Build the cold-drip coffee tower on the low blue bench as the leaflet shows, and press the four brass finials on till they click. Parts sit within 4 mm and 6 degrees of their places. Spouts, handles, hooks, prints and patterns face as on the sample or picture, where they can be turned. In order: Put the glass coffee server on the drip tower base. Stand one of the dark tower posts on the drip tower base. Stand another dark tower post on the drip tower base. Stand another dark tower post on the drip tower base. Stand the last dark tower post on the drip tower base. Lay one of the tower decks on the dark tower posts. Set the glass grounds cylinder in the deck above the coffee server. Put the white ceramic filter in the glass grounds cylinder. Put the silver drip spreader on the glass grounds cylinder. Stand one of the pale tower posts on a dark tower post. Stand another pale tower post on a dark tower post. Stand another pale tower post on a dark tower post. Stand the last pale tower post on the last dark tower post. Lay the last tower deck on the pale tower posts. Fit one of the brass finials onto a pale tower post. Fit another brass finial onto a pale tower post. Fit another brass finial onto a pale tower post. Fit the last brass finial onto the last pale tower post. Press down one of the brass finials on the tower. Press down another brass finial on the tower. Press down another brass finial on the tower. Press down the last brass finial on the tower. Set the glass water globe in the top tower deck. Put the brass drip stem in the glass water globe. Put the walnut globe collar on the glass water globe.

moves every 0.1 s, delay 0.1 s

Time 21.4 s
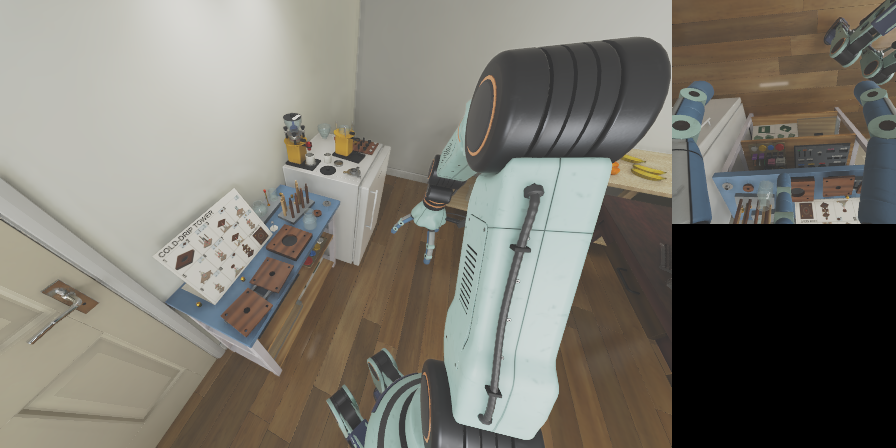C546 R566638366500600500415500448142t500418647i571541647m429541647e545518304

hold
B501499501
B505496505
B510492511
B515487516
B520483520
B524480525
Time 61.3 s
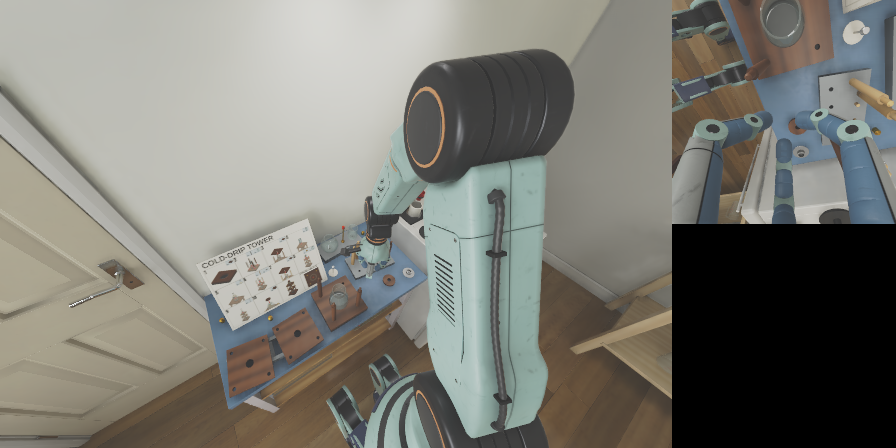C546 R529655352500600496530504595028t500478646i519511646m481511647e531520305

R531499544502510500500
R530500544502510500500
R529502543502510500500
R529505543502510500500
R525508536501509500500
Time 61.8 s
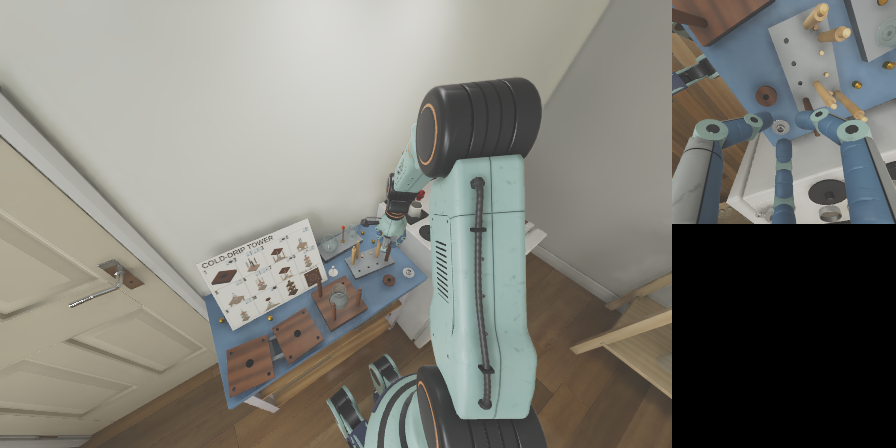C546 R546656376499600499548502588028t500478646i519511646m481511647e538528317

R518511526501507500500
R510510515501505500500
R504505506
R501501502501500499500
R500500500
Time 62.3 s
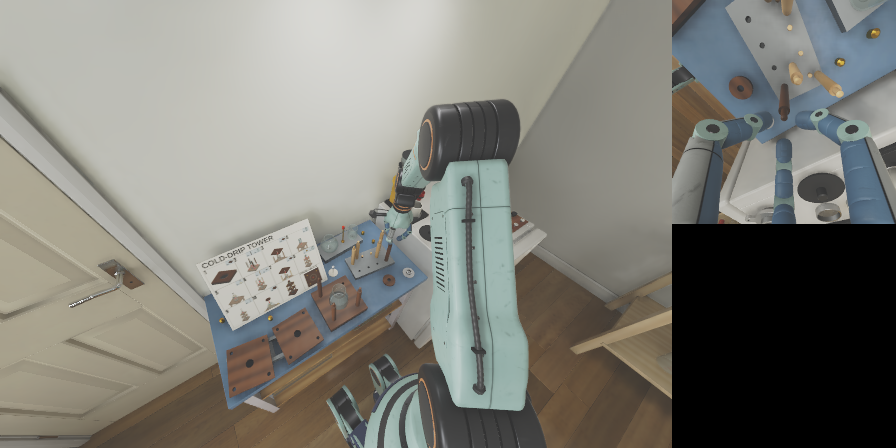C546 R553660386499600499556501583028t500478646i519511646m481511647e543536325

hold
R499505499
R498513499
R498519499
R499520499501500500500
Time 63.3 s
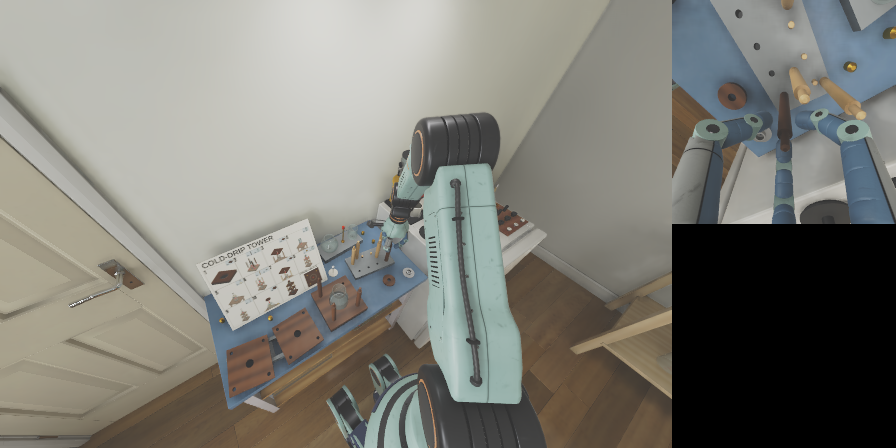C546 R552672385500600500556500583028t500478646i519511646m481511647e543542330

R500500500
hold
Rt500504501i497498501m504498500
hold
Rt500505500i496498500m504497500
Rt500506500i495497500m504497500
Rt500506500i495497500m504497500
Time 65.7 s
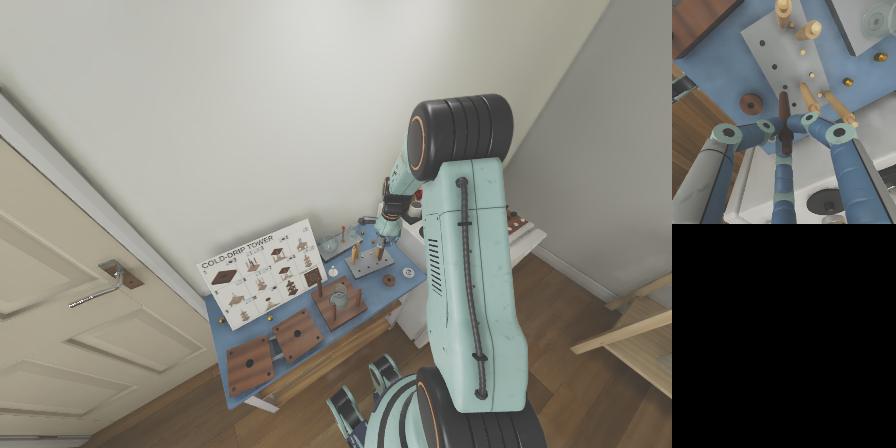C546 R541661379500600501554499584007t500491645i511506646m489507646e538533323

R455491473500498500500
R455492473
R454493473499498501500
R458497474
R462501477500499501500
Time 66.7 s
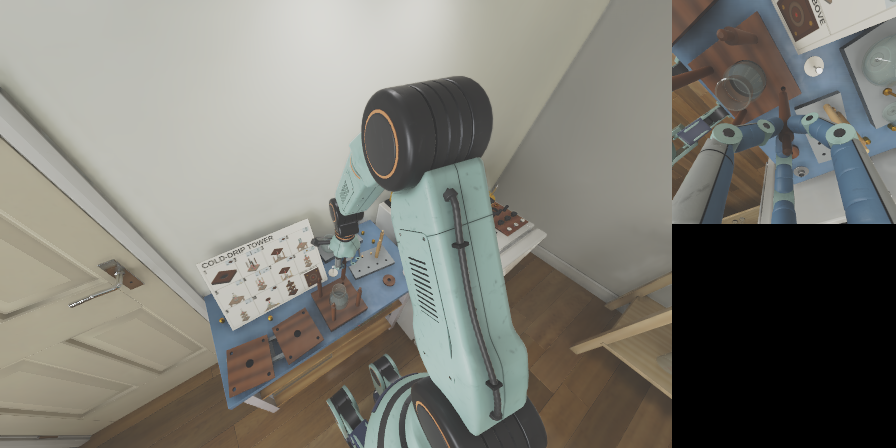C546 R506660358500600500550499587007t500491645i511506646m488507646e522526310

hold
R501508500
R501515501
R500515501
R500511500
R500509500t500525482
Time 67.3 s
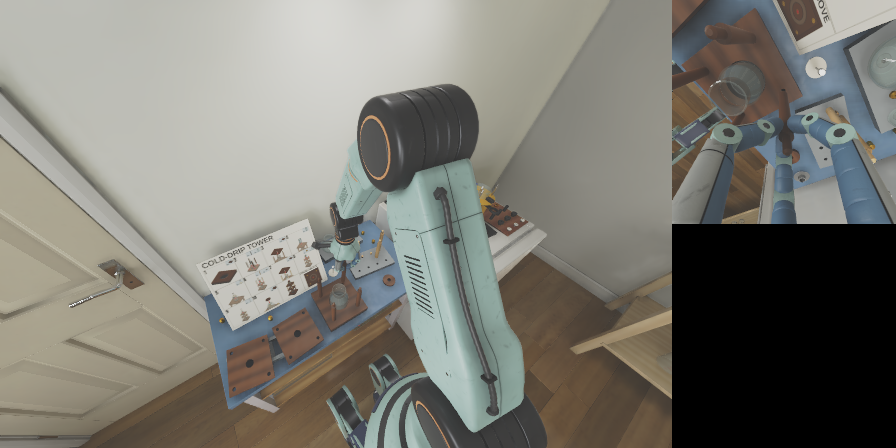C546 R506665358500600500550500587007t500491645i511506646m488507646e521529313

R500508500
R499509498
R498510497
R498513498
R499515499
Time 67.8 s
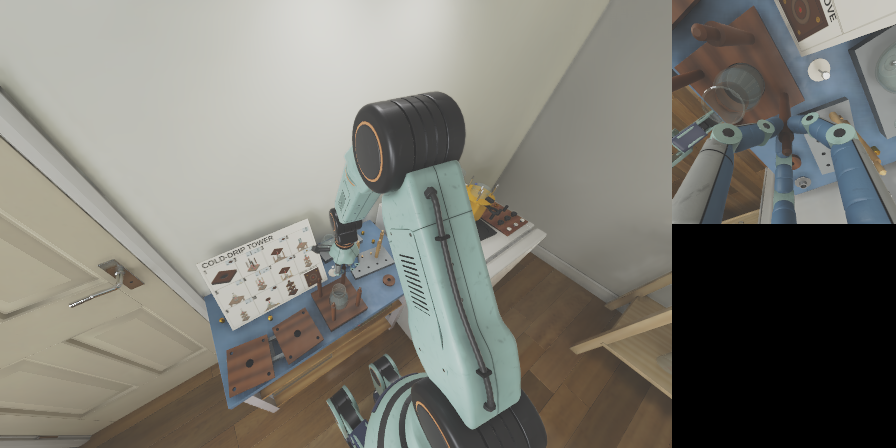C546 R506669358500600501550499587007t500491645i511506646m488507646e519531316

R500513499
Rt500526482i466480470m535480470
hold
hold
R500506499t500514492i481489488m520489488
R500502499t500501500i499500500m501500500
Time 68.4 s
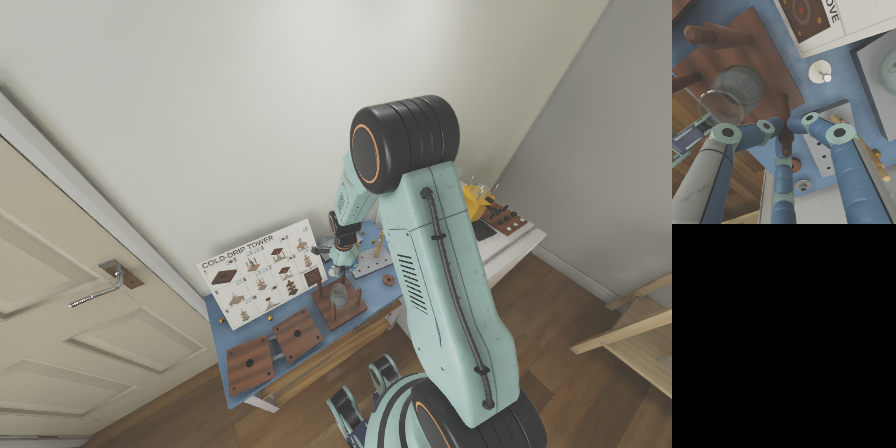C546 R506671358500600501550499587007t500491645i511506645m488507645e519532317

R500502499t500498500i501501500m499501500
Rt500496500i503502500m497502500
Rt500492500i506503500m494503500
Rt500490500i507504500m493504500
Rt500493501m496502501
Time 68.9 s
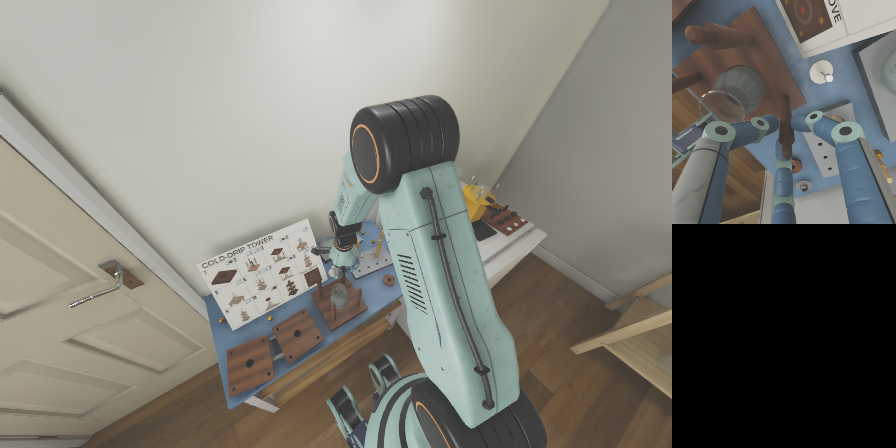C546 R506671357500600500550500587020t500484645i516509646m483510646e519532317

Ri502501501m499501501
R500492500t500487501i510506501m491506501
R500480500t500478500i519511500m482511500
R499472499t500480500i517510500
R498472498500501500500
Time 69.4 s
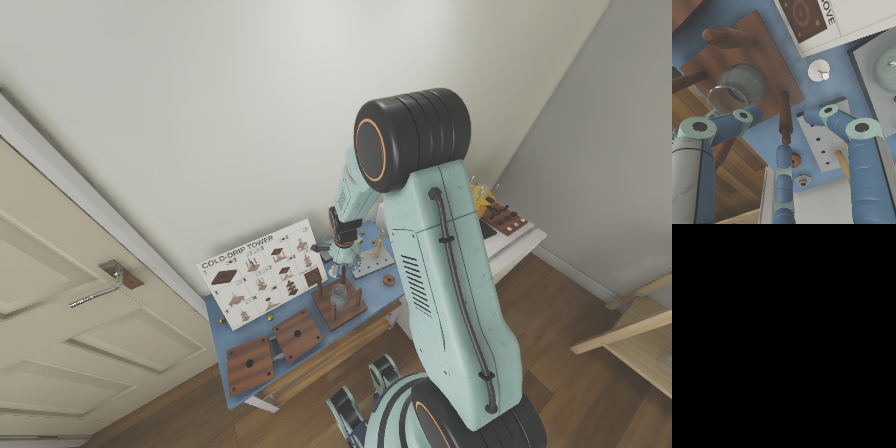C546 R506665357500600500550500587056t500463646i531518647m469518647e520530314

R490479493500502500500
R478490484500503500500
R467500475500504500500
R460505470500505500500
R458507468499506500500
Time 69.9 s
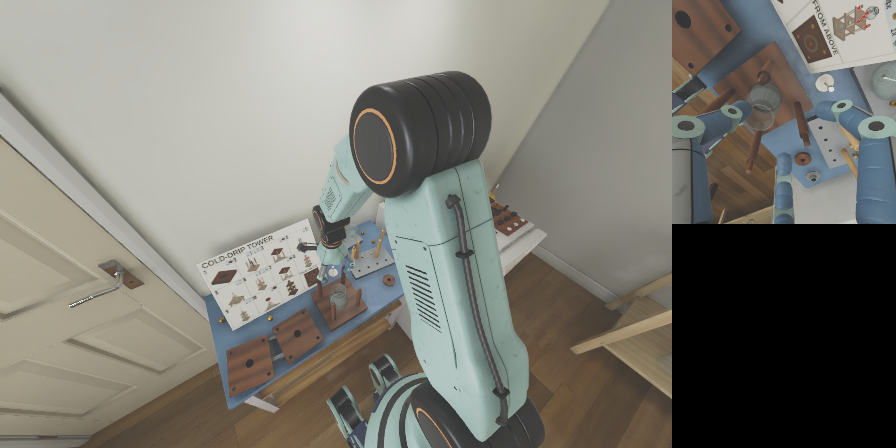C546 R495659349500600501555499584071t500456646i537522647m462522647e518524306

R457508468499506501500
R457509468500506501500
R458510468500506501500
R458510468499506501500
R458510468499506501500
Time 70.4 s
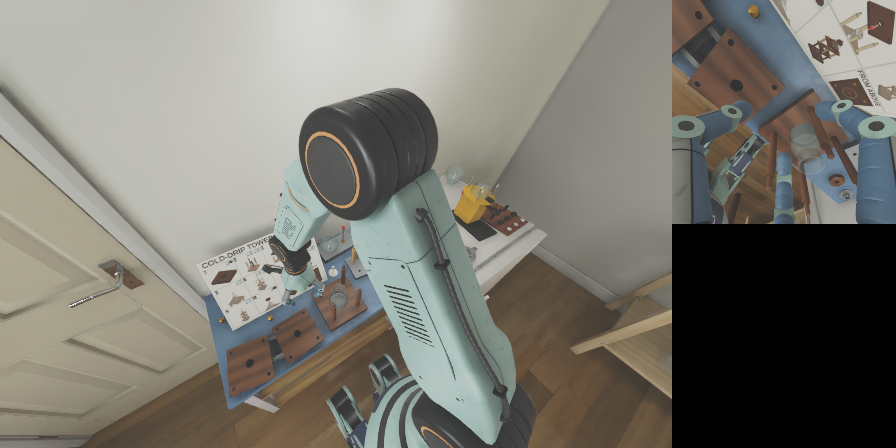C546 R471664332500600501564499577071t500456646i538522647m462522647e507526301

R457510468500506501500
R457510468500506501500
R457510467499506501500
R458511468499506500500
R458513468500506500500
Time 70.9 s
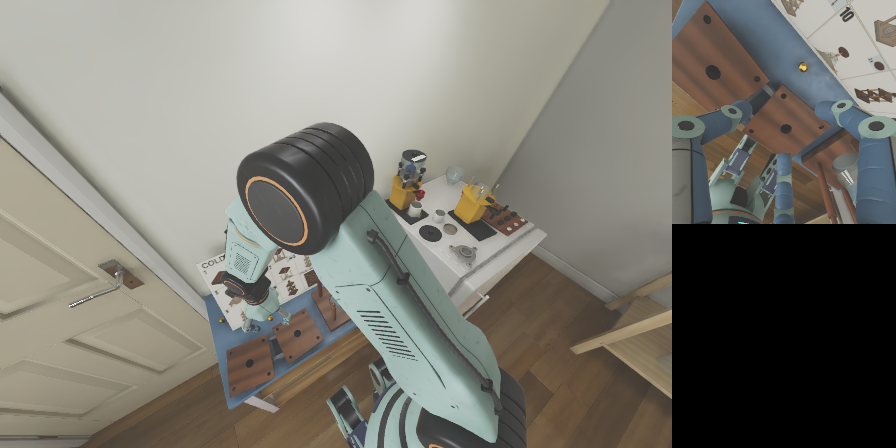C546 R448669314500600500572500569071t500456646i538522647m462522647e493532296

R459516469500506501500
R462520471499505501500
R465526473499505501500
R472529479500505501500
R483527488500504501500
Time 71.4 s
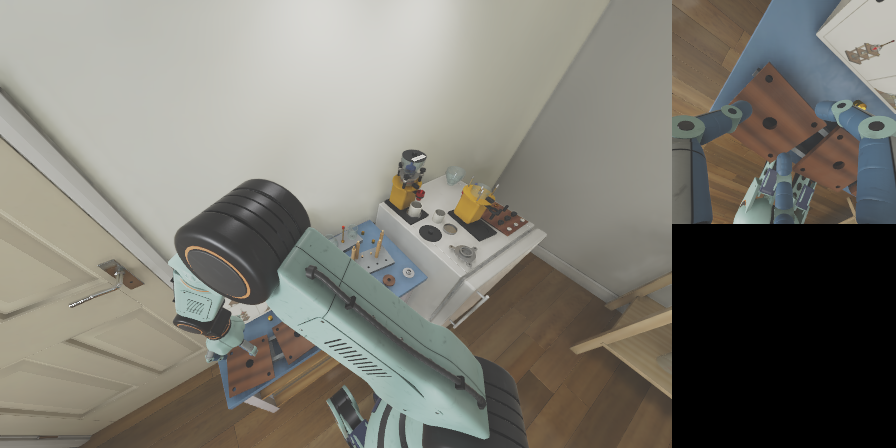C546 R427680298501600500579500561071t500456646i538522647m462522646e477544290

R493519495
R498509498500501501500
hold
hold
hold
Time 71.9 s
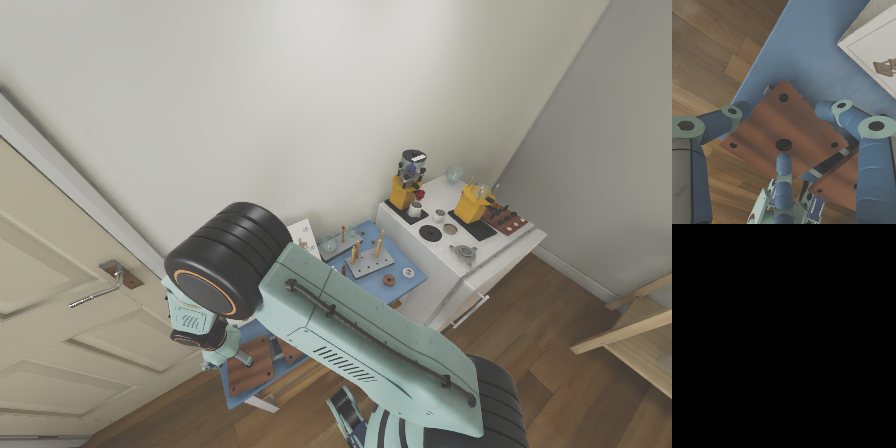C546 R424687296500600500581500559071t500456646i538522647m462522646e471551288

R500508500
R500516500
R500518500
R500515500
R500509500
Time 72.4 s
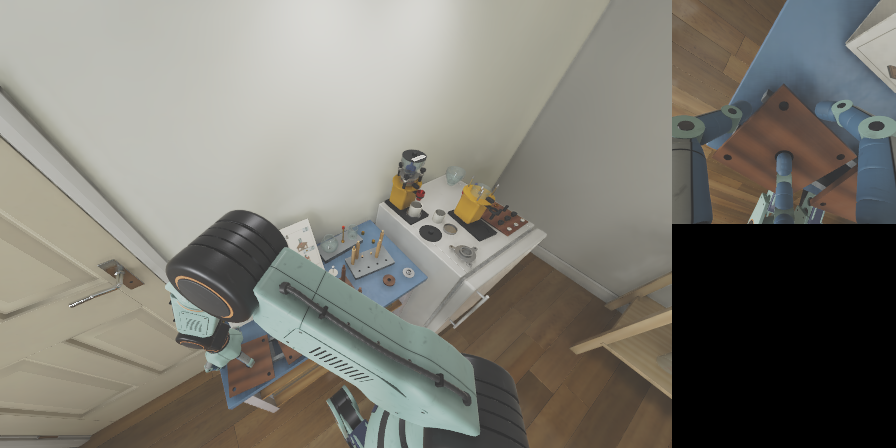C546 R424693296500600500581500559071t500456646i538522647m462522647e469555289

hold
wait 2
Rt500505500i496497500m504497500
hold
Rt500505500i496497500m504497500
Rt500505500i495498500m499500500
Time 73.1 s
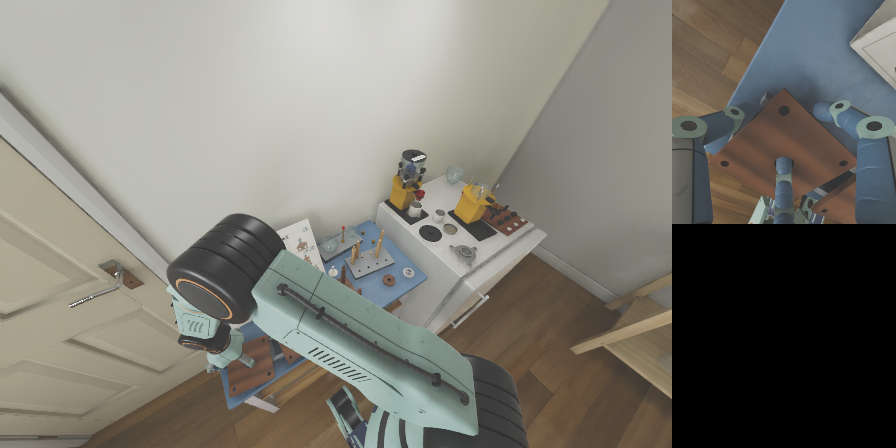C546 R424695296500600500581500559065t500459646i535520647m464520647e468557289

Rt500506499i492496498m508496498
Rt500518494i476487491m524486491
Rt500529489i464479481m538478481
Rt500531487i461478478m541477478
Ri462479479
Rm540477478
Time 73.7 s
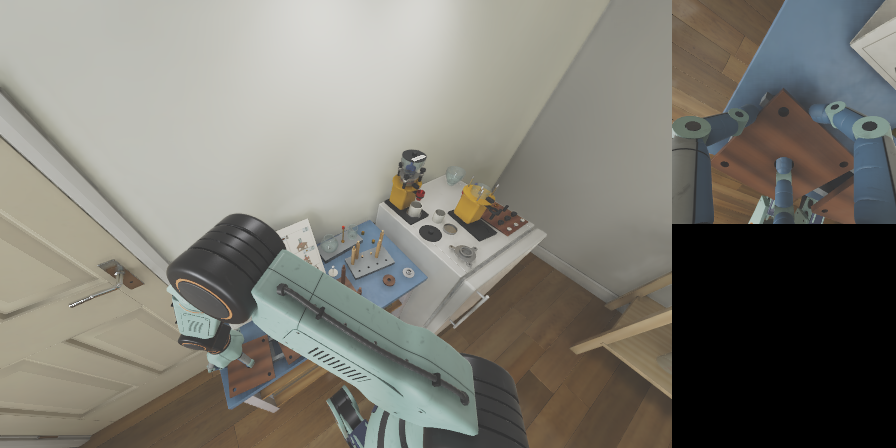C546 R424695296500600500581500559059t500463646i532518646m466520646e468557289

hold
Ri462480479
hold
R501493501
R503481503500499500500
R511469508
R521463515500498500500
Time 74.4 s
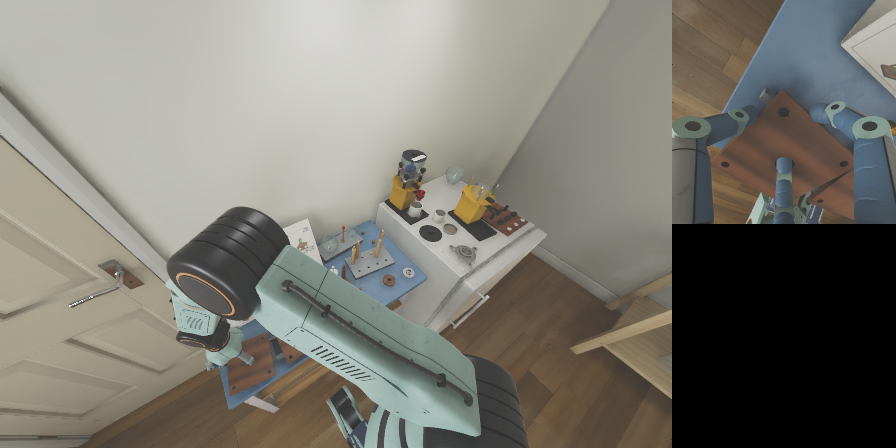C546 R425689297499600500580500560059t500464645i532518646m466520646e470554289

R529463521499498499500
R534467524499498499500i461481479m540476478
R537471526500497499500
R538474527
R539475528500498499500
